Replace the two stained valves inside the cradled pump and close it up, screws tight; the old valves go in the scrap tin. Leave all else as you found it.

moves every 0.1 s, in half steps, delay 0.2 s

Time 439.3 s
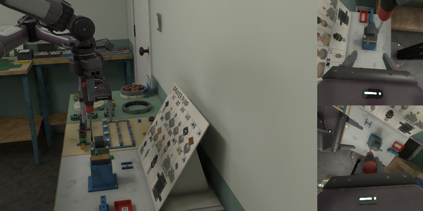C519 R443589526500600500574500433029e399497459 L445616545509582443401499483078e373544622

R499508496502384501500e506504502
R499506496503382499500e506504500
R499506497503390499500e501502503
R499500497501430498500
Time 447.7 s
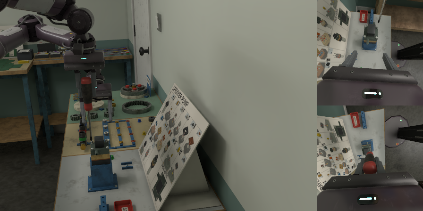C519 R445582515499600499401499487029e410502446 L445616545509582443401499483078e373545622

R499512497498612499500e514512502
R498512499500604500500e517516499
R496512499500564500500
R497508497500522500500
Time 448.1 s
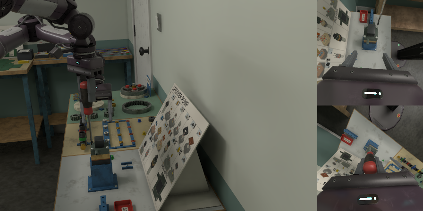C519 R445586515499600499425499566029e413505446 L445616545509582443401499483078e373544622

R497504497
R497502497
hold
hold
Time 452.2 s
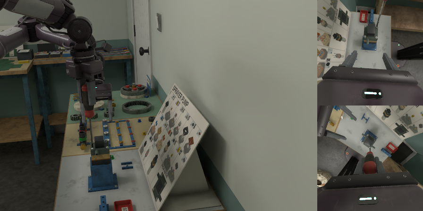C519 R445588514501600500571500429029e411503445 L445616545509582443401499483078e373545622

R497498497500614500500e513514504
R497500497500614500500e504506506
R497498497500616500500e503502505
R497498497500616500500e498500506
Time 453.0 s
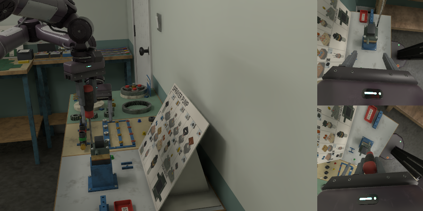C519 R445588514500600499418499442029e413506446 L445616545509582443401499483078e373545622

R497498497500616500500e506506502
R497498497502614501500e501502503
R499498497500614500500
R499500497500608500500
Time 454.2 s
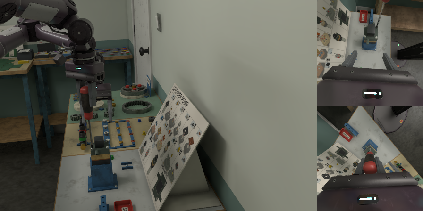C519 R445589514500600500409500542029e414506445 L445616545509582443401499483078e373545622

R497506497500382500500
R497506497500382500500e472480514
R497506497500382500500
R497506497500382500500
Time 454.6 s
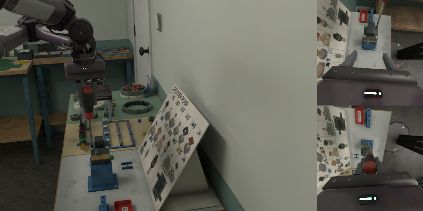C519 R445589515500600499410500457029e409501447 L445616545509582443401499483078e373545622

R497506497500382500500e471482518
R499506497500382500500e479488512
R497506497501382498500e496498505
R499506497501382498500e504502501
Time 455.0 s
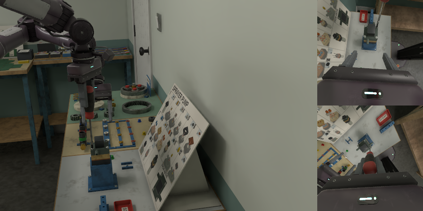C519 R445589515500600499475500403029e402496450 L445616545509582443401499483078e373545622

R499506496500382500500e506504500
R499506496500382500500e504504499
R499506496500382500500e504502499
R499506497501382498500e504502501
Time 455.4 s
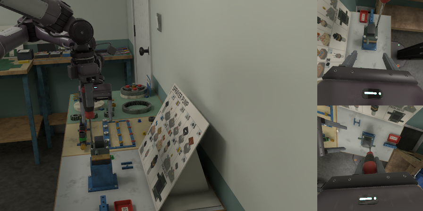C519 R445589515501600500549499413029e401496450 L445616545509582443401499483078e373545622

R499506497501384498500e506504500
R499506497500382500500e506506500
R499506497500382500500e506504500
R499506497502390501500
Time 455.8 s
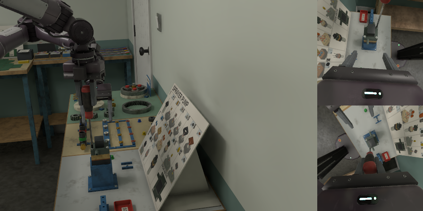C519 R445589515501600500598499481029e401496450 L445616545509582443401499483078e373545622

R499506497502430501500
hold
hold
hold
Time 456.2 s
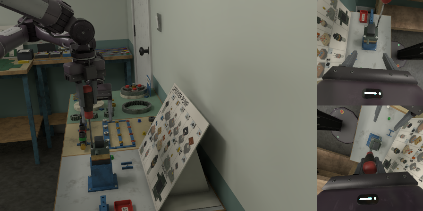C519 R445589515500600500580500560029e400495450 L445616545509582443401499483078e373545622

R499498497e510506495
R499492497503506499500e516508490
R499490497503546499500e525514487
R497494497501590498500e533520490
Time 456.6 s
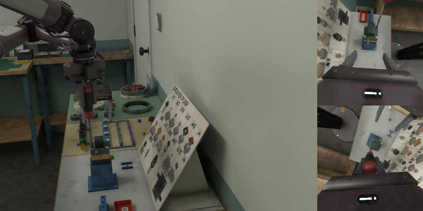C519 R445589515500600500579500561029e400495450 L445616545509582443401499483078e373545622

R497498497500610500500
R497498497500614500500
R499498497500616500500
R497498497500614500500
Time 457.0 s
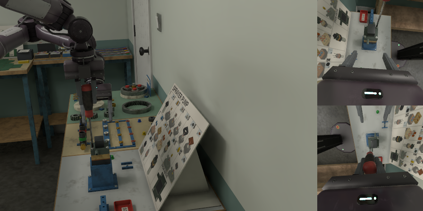C519 R445588515501600501600499509029e406499447 L445616545509582443401499483078e373544622

R497500497500614500500e520518502
R497498497500614500500
R497498497500614500500e518518504
R499498497500616500500e509512505
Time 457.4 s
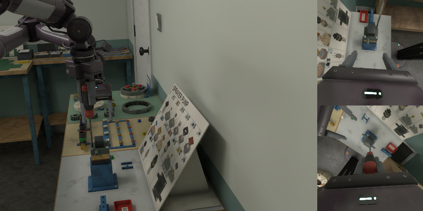C519 R445588515501600500571499430029e412503445 L445616545509582443401499483078e373544622

R499500497500616500500e503504505
R496498499501614498500e498498506
R497498497501614498500e498498506
R497498497500614500500e503502505
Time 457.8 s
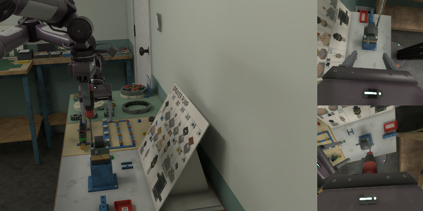C519 R445588514500600499491499400029e414506445 L445616545509582443401499483078e373545622

R497500497502616501500e500502506
R499500497502616501500e503504505
R499498497500614500500e505506504
R497498497500614500500e503502505
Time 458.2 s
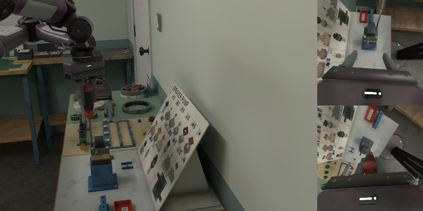C519 R445588515500600499418500442029e413505445 L445616545509582443401499483078e373545622

R496498499500616500500e499500504
R497498497500614500500e501502503
R497498497500614500500e501502503
R499500497502608501500e508508501
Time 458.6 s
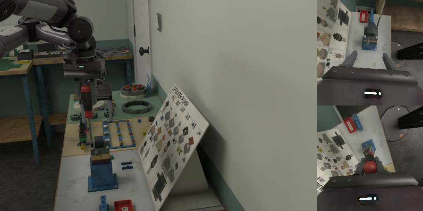C519 R445588515500600499403500526029e414506445 L445616545509582443401499483078e373545622

R499506497502568501500
R497512497500516500500
R497510497500454500500
R496506499500408500500
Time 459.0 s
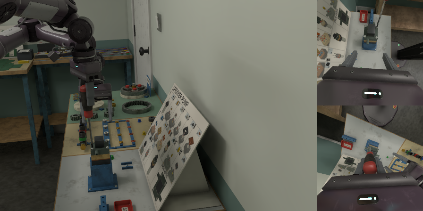C519 R445589515499600500444499583029e415507445 L445616545509582443401499483078e373545622

R497506497500388500500
R499506497500384500500
R499506497500382500500e477480514
R497506497500382500500
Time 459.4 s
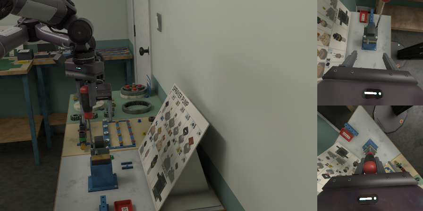C519 R445589515500600500414500551029e413505446 L445616545509582443401499483078e373545622

R497506497501382498500
R499506497500382500500e472480516
R499506497500382500500
R497506497501382498500
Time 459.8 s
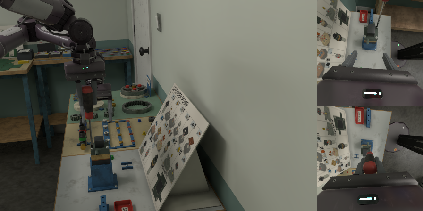C519 R445589515500600500410500457029e407500448 L445616545509582443401499483078e373545622

R497506497501382498500e484490512
R499506497500382500500e496498507
R499506497500382500500e503504503
R499506496500382500500e506504500
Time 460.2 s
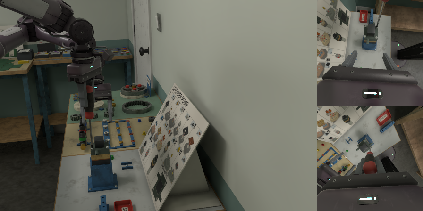C519 R445589515500600500475500403029e401496450 L445616545509582443401499483078e373544622

R499506496501384498500e506504500
R499506497501384498500e504504499
R499506497501382498500e504504501
R499506497501382498500e504502501
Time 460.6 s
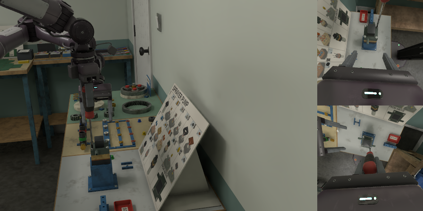C519 R445589515500600500558500418029e401496450 L445616545509582443401499483078e373544622

R499506497500382500500e506504500
R499506497500382500500e504502501
R499506497502382501500e502502501
R499504496503390499500e507504498
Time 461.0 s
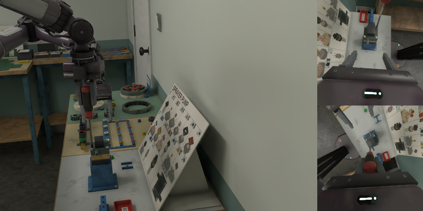C519 R445589515500600500600500492029e401496450 L445616545509582443401499483078e373545622

R499498497501430498500
R499492497501482498500
R499490497500544500500
R499492497501590498500
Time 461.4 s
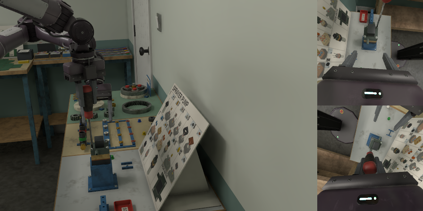C519 R445589515500600500580500560029e400496450 L445616545509582443401499483078e373545622

R497498497500610500500
R497498497500614500500
R497498497500616500500
R499500497501614498500
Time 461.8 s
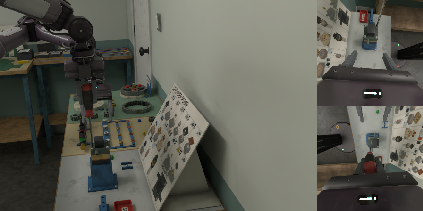C519 R445588515501600500600499509029e404498448 L445616545509582443401499483078e373545622

R499500497501614498500
R497498497500614500500e521518500
R497498497500614500500
R496498499500616500500e513514504
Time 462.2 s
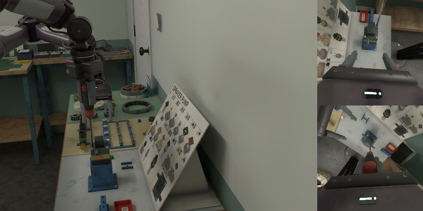C519 R445588515501600500571499430029e411503446 L445616545509582443401499483078e373545622

R496500499500616500500e507508504
R497498497500614500500e501502504
R497498497501614498500e501502503
R499498497501614498500e499500504
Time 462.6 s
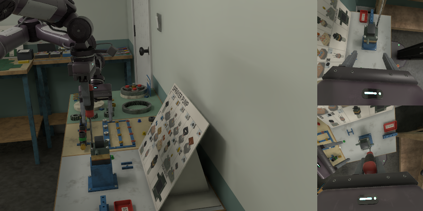C519 R445588514501600499502499400029e414506446 L445616545509582443401499483078e373545622

R499498497502614501500e500500506
R499498497502616501500e503504505
R497500497500616500500e501502504
R497500497500614500500e498500506
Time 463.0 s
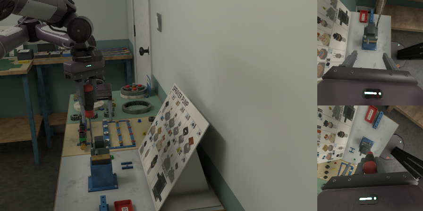C519 R445588514500600499425500433029e413505446 L445616545509582443401499483078e373545622

R496498499500614500500e505504504
R497498497500616500500e506504502
R499498497500616500500e506506500
R499498497502606501500e502504501
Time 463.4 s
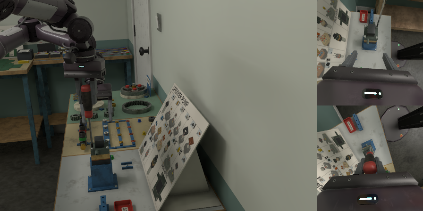C519 R445588515500600499403500525029e414506445 L445616545509582443401499483078e373545622

R497498497502566501500
R497498497500524500500
hold
hold
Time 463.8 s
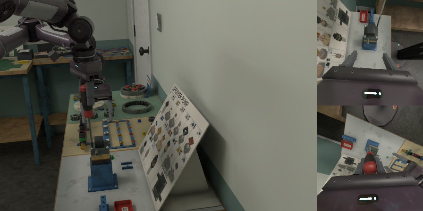C519 R445588514499600500444499583029e414506445 L445616545509582443401499483078e373545622

R497508497
R497514497500492500500
R497508497500452500500e493492508
R497506497500408500500e481482513
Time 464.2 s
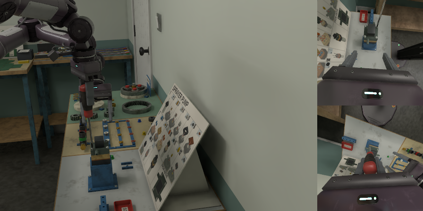C519 R445589515499600500445500584029e415507445 L445616545509582443401499483078e373545622

R499506497500388500500
R499506497500384500500e474480515
R499506497500384500500
R497506497501384498500
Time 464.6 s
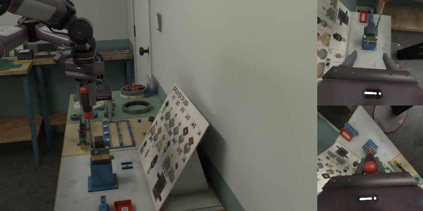C519 R445589515499600500409499541029e411503446 L445616545509582443401499483078e373545622

R497506497501382498500e472480516
R499506497500382500500
R499506497500384500500
R499506497501384498500e489494509
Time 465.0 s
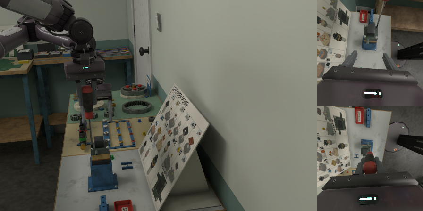C519 R445589514500600500410500457029e404498448 L445616545509582443401499483078e373545622

R497506497501382498500e501500504
R499506497501382498500e506504502
R499506497500384500500e506504502
R499506497500384500500e504502501
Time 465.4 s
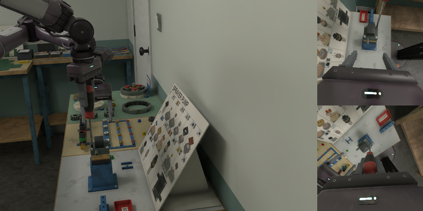C519 R445589515500600499475499403029e401496450 L445616545509582443401499483078e373545622

R499506497501382498500e502502501
R499506497501384498500e502502501
R499506497500384500500e504504499
R499506497500382500500e506504500
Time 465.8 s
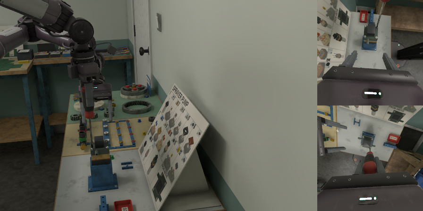C519 R445589515501600499558499419029e400496450 L445616545509582443401499483078e373545622

R499506497502384501500e507504498
R499506496502384501500e507504498
R499506497503384499500e509504499
R499504497501390498500e506504500
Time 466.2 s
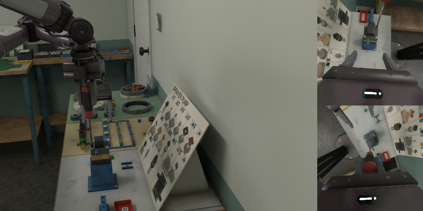C519 R445589515500600500600500492029e400496450 L445616545509582443401499483078e373545622

R498498499501430498500
R499492497500484500500e507506498
R499490497500544500500
R497494497503590499500
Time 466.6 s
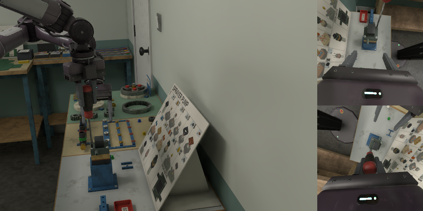C519 R445589515500600500580500560029e401496450 L445616545509582443401499483078e373545622

R497496497501610498500
R497498497500614500500
R499498497500614500500
R499500497500614500500
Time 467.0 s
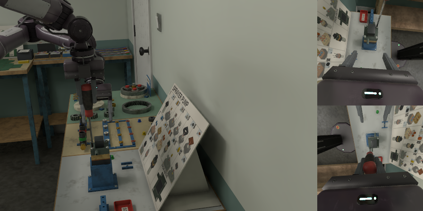C519 R445588514501600501600499509029e405499447 L445616545509582443401499483078e373545622

R499500497500614500500e521518500
R497498497500616500500
R497498497500614500500e518518502
R497500497501614498500e510510503
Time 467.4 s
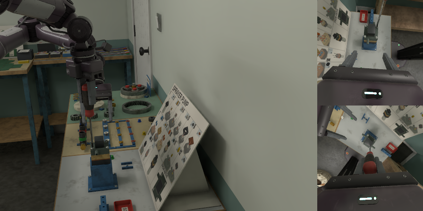C519 R445588515501600500571499430029e411503446 L445616545509582443401499483078e373545622

R497498497501616498500e500500506
R496498499500614500500e500500506
R496498499502614501500e502502507
R499498497502614501500e503504505
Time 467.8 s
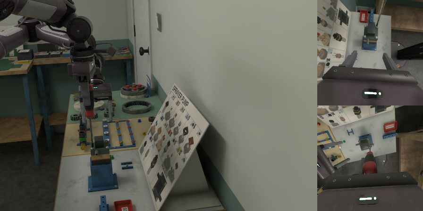C519 R445588514501600499491499400029e413505445 L445616545509582443401499483078e373545622

R499498496500616500500e504504506
R497500497500616500500e503502505
R496500499500614500500e498500506
R497498497500614500500e501502504
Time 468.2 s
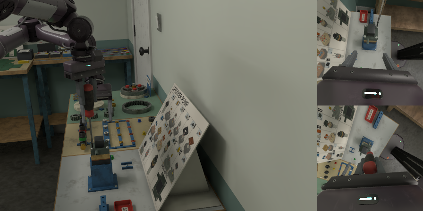C519 R445588514500600499425500434029e414506445 L445616545509582443401499483078e373545622

R499496497500616500500e503502503
R499498497500616500500e501500503
R497500497500614500500e506508500
R496500499500606500500
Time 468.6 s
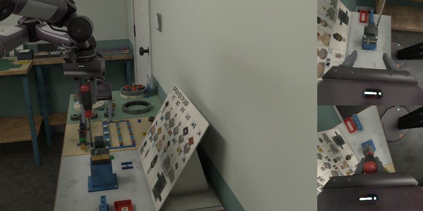C519 R445588515500600499403500525029e414505445 L445616545509582443401499483078e373544622

R499506497502568501500
R499512497502516501500
R497508497500456500500
R496506499501408498500
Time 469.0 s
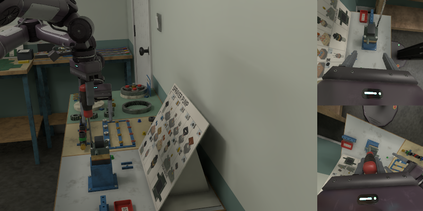C519 R445589515499600500444499583029e416508444 L445616545509582443401499483078e373545622

R497506497501386498500
R497506497500382500500e477478514
R499506497500384500500
R499506497500382500500
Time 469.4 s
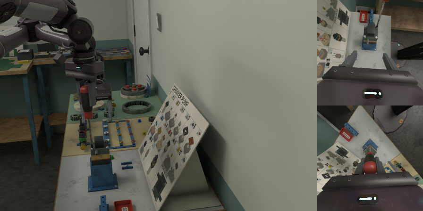C519 R445589515500600500414500551029e414506445 L445616545509582443401499483078e373545622

R497506497498382499500e474480517
R497506497501382498500
R497506497501382498500
R499506497500382500500e469480519
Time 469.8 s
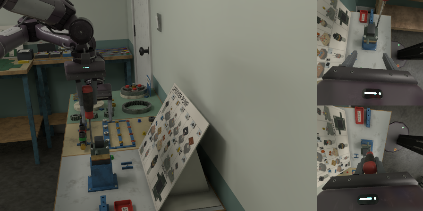C519 R445589515499600500405499467029e408501448 L445616545509582443401499483078e373545622

R499506497500382500500
R499506497501382498500e484492510
R499506497501382498500e499500504
R499506496501382498500e506502500
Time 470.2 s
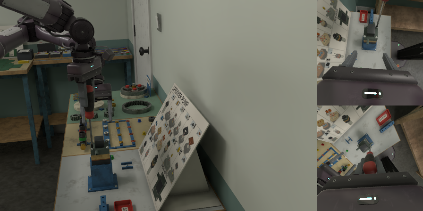C519 R445589515500600500475499403029e401496450 L445616545509582443401499483078e373545622

R499506496501382498500e507504498
R499506497501382498500e507504498
R499506497500384500500e506504500
R499506497500384500500e504504499
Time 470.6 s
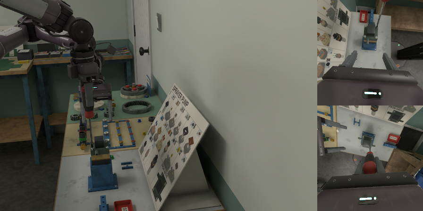C519 R445589515501600500558499419029e401496450 L445616545509582443401499483078e373545622

R499506497502382501500e504504499
R499506497502382501500e504502499
R499506497503382499500e504502499
R499506497503390499500e504502501
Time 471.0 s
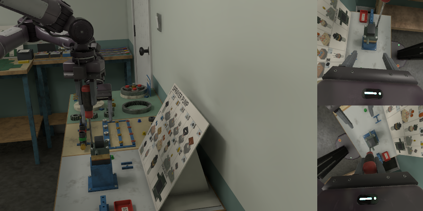C519 R445589515500600500600500492029e401496450 L445616545509582443401499483078e373545622

R499506497500430500500
hold
hold
hold
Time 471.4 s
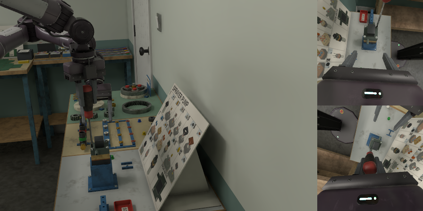C519 R445589514500600500580500560029e400495450 L445616545509582443401499483078e373545622

R497498497503498499500
R497492497503506499500
R499490497500546500500
R498492499500592500500
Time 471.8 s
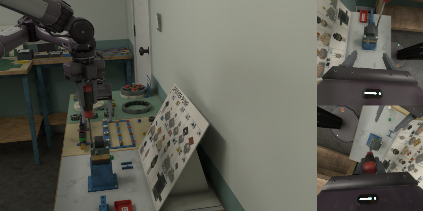C519 R445589515500600500579500561029e400495450 L445616545509582443401499483078e373545622

R496498499500610500500
R497500497501614498500
R499498496501616498500
R499498496500614500500
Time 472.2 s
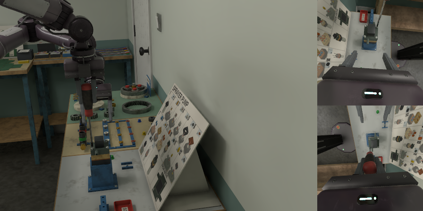C519 R445588515500600500600500509029e404497448 L445616545509582443401499483078e373545622

R497500497500614500500
R496500499500614500500
R497498497500614500500e523522499
R497498497500616500500e511512504
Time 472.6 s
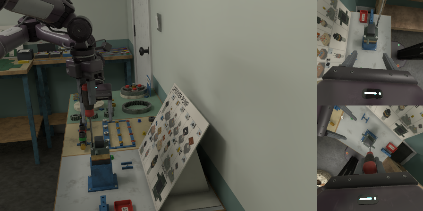C519 R445588514501600500571499429029e410503446 L445616545509582443401499483078e373545622

R499498497500616500500e500502506
R496498499500614500500e500500506
R497498497501614498500e503502505
R497500497501616498500e503504503
